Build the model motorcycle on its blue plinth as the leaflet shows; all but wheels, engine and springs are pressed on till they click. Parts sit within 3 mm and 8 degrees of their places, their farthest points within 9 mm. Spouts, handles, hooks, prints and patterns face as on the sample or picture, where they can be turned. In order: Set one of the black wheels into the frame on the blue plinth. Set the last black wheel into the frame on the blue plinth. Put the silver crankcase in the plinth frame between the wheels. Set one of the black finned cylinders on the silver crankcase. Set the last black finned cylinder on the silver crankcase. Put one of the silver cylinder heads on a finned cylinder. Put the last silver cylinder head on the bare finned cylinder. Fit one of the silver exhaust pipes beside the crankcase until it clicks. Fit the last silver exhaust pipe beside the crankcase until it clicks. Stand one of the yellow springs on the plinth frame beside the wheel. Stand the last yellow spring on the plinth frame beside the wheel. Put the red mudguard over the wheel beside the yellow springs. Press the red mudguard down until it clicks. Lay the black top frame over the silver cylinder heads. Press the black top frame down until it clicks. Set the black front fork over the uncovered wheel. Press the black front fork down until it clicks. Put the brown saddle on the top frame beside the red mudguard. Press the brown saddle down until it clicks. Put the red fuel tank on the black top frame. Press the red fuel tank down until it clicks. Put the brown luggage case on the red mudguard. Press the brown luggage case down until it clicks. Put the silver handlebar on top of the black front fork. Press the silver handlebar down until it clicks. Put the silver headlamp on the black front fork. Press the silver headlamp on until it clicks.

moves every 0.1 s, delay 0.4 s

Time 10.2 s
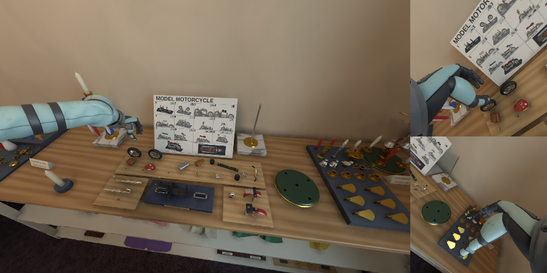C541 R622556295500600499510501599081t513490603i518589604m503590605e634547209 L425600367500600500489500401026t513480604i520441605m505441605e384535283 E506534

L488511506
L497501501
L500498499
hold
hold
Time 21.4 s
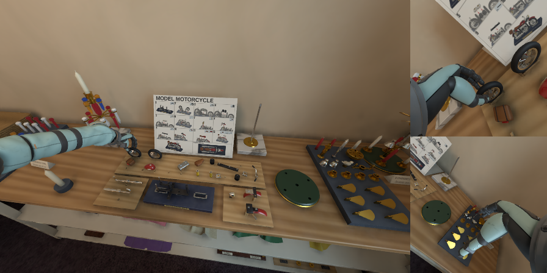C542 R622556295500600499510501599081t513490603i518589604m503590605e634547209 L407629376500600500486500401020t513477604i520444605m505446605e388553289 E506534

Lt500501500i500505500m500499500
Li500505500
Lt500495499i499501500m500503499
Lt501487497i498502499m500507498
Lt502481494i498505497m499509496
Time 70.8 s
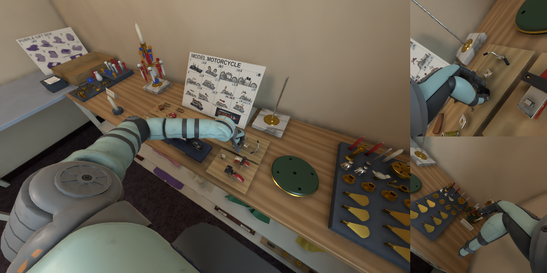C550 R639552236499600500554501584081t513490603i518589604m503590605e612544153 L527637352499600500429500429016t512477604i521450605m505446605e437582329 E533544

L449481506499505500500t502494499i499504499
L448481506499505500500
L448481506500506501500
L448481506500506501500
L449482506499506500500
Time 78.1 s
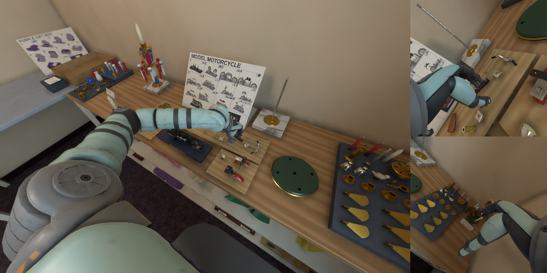C550 R639553236500600500554501584081t513490603i518589604m503590605e612544153 L526629354500600500425500434032t512483605i520438606m505438606e434576332 E533544

hold
hold
hold
hold
L499498500
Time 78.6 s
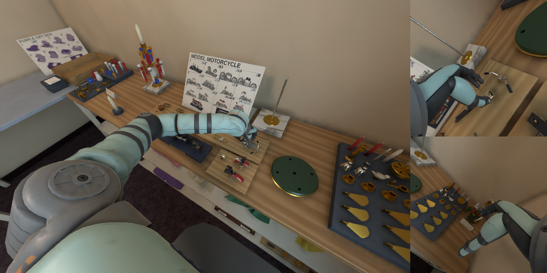C550 R639553236500600500554501584081t513490603i518589604m503590605e612544153 L539632352500600500427500432032t512483605i520438606m505438606e447581331 E533544

L498498501
hold
hold
hold
L499508499
L499516499500501500500
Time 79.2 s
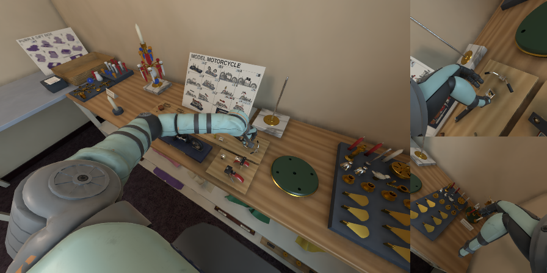C550 R639553236499600500554501584081t513490603i518589604m503590605e612544153 L539632353500600500427500432032t512483605i520438606m505438606e447581331 E533544

L498516499
L498512500
L499506500
hold
hold
Lt500496500i500503500m500503500
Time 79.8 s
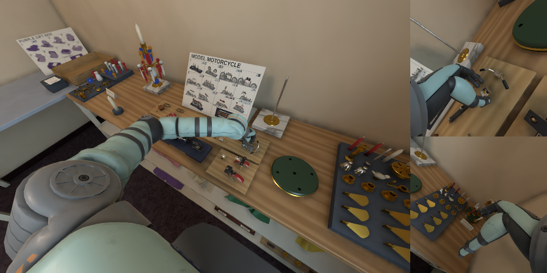C550 R639553236499600500554501584081t513490603i518589604m503590605e612544153 L538638353500600500426500433032t512483605i520438606m505438606e447584330 E533544

Lt500493500i500506500m500505500
Lm500505500
Lt501493500i500506500m500505500
Lt500494500i500506500m500505500
Lt500493500i500506500m500506500
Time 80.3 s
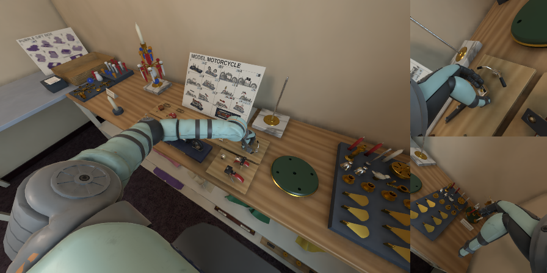C550 R639553236499600500554501584081t513490603i518589604m503590605e612544153 L539640353500600500426500433029t512482605i520440606m505440605e448585330 E533544

Lt501495498i500502499m500501499
Lt501491497i499503498m500502498
Lt501488496i499504498m500503498
Lt501489497
hold
hold
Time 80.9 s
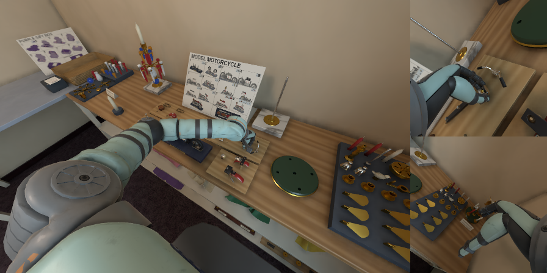C550 R639553236499600500554501584081t513490603i518589604m503590605e612544153 L539639353500600500426500433019t512478606i520447606m505446606e448585330 E533544

L496486500
L491475501
L476475503500497500500e478483506
L460480506500495500500
L451482507500495500500
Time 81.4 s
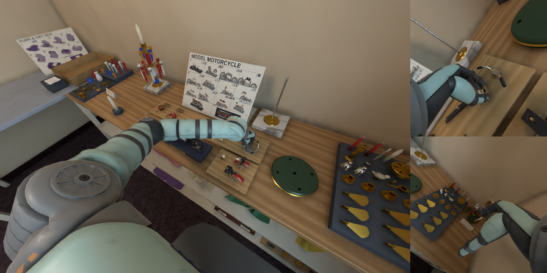C550 R639553236500600500554501584081t513490603i518589604m503590605e612544153 L539640353500600500426500433018t512476605i520446605m505446605e448585330 E533544

L448484507499495500500
L449485507499495500500
L449484508500494500500
L449484508500494500500
L449485507499495501500
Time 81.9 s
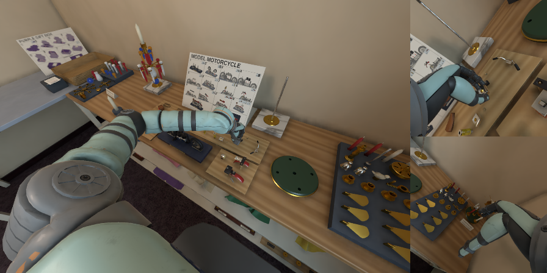C550 R639553236499600500554501584081t513490603i518589604m503590605e612544153 L523628355500600500430500429018t512476605i520446605m505446605e433576331 E533544

L448485507499495501500
L449484507500494500500
L449484507500494500500
L450486507500495501500
L453491507500495501500
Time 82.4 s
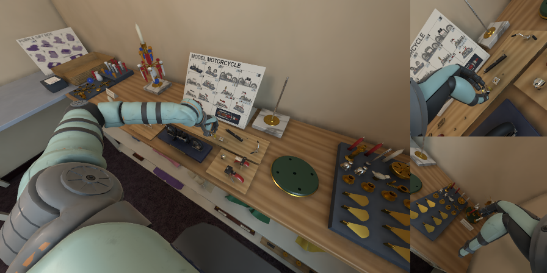C550 R639553236499600500554501584081t513490603i518589604m503590605e612544153 L495620359500600500438500422017t512475604i520446605m505447605e409561325 E533544

L459498506499495500500
L474510503
L488519501500499501500
L496514501
hold
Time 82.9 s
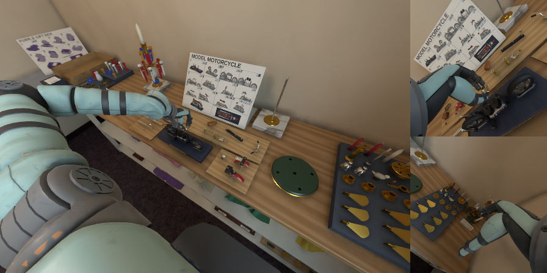C550 R639553236500600500554501584081t513490603i518589604m503590605e612544153 L468614363500600500446500416017t512475604i520446605m505447605e395539313 E533544

hold
L500499498
hold
Lt502492498i499506498
L500491499
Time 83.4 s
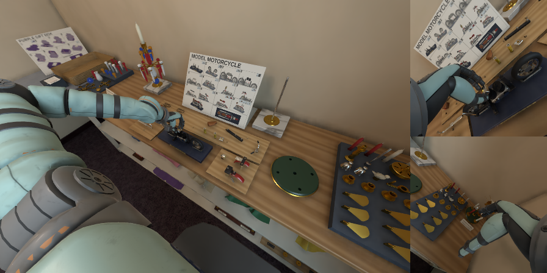C550 R639553236500600500554501584081t513490603i518589604m503590605e612544153 L461619364499600499448499414017t512475604i520446605m505447605e394539311 E533544

L500480499
L499478498504500501500
L500483497510500503500
L500493496514500504500
L500503496516500505500
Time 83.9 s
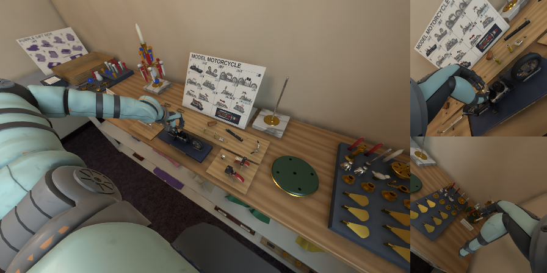C550 R639553236500600500554501584081t513490603i518589604m503590605e612544153 L461618364499600499448499414017t512475604i520446605m505447605e394538311 E533544

L501512497513500504500
L500518499
L499515499
hold
hold
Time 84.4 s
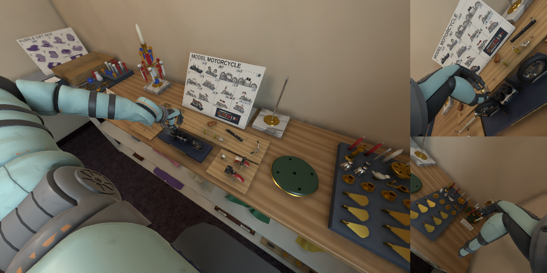C550 R639553236500600500554501584081t513490603i518589604m503590605e612544154 L461613364493598518448512415017t512475604i520446605m505447605e393534310 E533544

hold
hold
hold
L500502500
L500505500500501500500
